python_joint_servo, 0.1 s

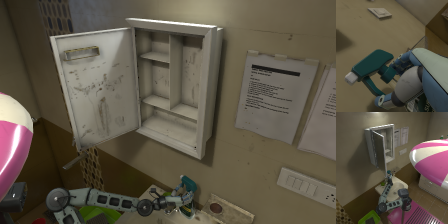R joints 95 -67 66 144 8 -25 141, 728 -127 200, 98 -10 15, -12 -99 9, 55, tips 13 5 104, 18 74 106, 3 71 105, -11 73 102, -23 71 92. Camera 29 -513 1084, 71 51 -49, 58 -82 0
arm.servo_j([1.661, -1.164, 1.153, 2.519, 0.140, -0.439, 2.467])
arm.gripper.move(0.055)
arm.move_thumb(0.013, 0.005, 0.104)
arm.move_index(0.018, 0.074, 0.106)
arm.move_middle(0.003, 0.071, 0.105)
arm.move_ring(-0.011, 0.073, 0.102)
arm.move_little(-0.023, 0.071, 0.092)

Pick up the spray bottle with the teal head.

arm.servo_j([1.641, -1.130, 1.108, 2.498, 0.115, -0.417, 2.438])
arm.gripper.move(0.040)
arm.move_thumb(0.013, 0.013, 0.104)
arm.move_index(0.018, 0.071, 0.106)
arm.move_middle(0.003, 0.069, 0.105)
arm.move_ring(-0.011, 0.071, 0.102)
arm.move_little(-0.023, 0.069, 0.092)
